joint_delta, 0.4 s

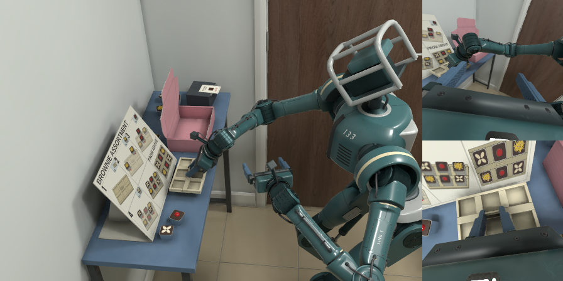R joints 66 21 -63 86 27 -89 -115, 633 -130 61, 63 -17 -76, -26 -97 1, 29. L joints 41 55 -35 126 116 -41 140, 392 58 222, 16 -98 -15, -99 -15 -6, 110. Torso joints 290. Base. Camera 587 1232 1273, -2 -78 -62, -99 8 -6

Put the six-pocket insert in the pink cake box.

R513604569577564471427497 L498500500500500500498500 T501
